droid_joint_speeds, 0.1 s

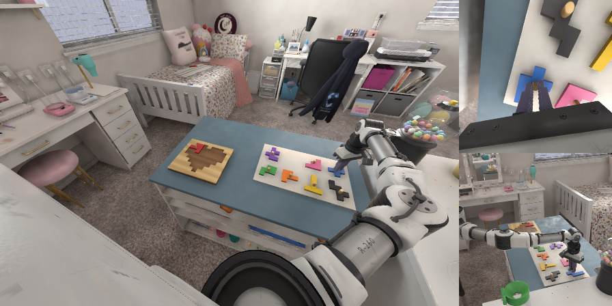R joints 44 91 -96 50 94 -86 -33, 882 -230 38, 0 -1 -100, -62 79 0, 12. Torso joints 520. Base. Camera 244 35 595, 64 31 -71, 43 -90 0

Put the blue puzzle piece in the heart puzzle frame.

[0.03, 0.17, 0.08, 0.15, 0.08, -0.16, 0.02, 1.00, 0.008, 0.000, 0.000, 0.00]
